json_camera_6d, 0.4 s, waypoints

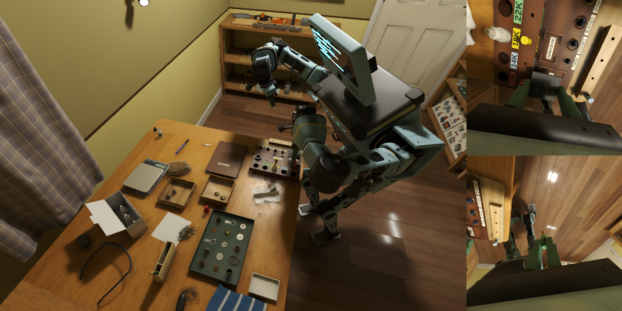R 197 -264 1190, 35 57 74, -25 -70 66, 11. L 280 -12 1077, -2 73 68, 30 -65 70, 54. Base. Camera 843, 0 -69 -72
{"right": {"position": [0.197, -0.264, 1.190], "rotation": [-0.901, 0.422, 0.102, -0.254, -0.703, 0.664], "gripper": 0.011}, "left": {"position": [0.280, -0.012, 1.077], "rotation": [-0.955, -0.213, 0.205, 0.296, -0.649, 0.701], "gripper": 0.054}, "base": [0.000, 0.000, 0.000]}

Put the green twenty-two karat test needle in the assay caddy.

{"right": {"position": [0.195, -0.263, 1.191], "rotation": [-0.899, 0.425, 0.103, -0.258, -0.704, 0.662], "gripper": 0.009}, "left": {"position": [0.281, 0.000, 1.102], "rotation": [-0.951, -0.221, 0.214, 0.308, -0.686, 0.660], "gripper": 0.049}, "base": [0.000, 0.000, 0.000]}
